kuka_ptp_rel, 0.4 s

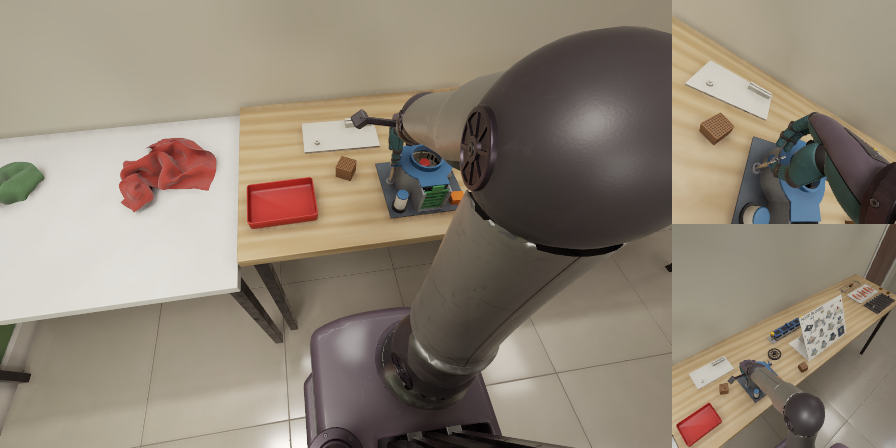R joints -20 7 -29 121 -3 12 9, 500 -57 125, 5 -1 -100, 97 -24 6, 23, tips 15 28 125, 24 66 125, 7 66 125, -10 40 66, -22 39 60. Torso joints 656. Base. Camera 9 145 646, 51 -7 -85, -13 -99 0

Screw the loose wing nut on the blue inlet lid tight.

PTP_REL {A1 22.80, A2 0.51, A3 18.40, A4 -0.91, A5 34.37, A6 5.75, A7 -49.78}
GRIP(22.7)
